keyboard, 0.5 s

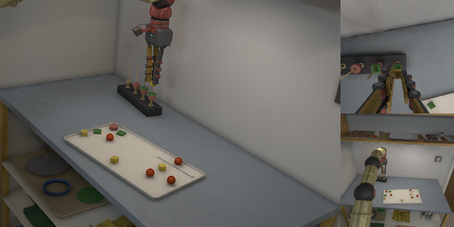R 10 558 1579, 0 100 1, 53 0 -85, 15. Base. Camera 691, 5 40 92, 99 -12 0

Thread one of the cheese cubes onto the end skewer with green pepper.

> d1 f25 w1 z11
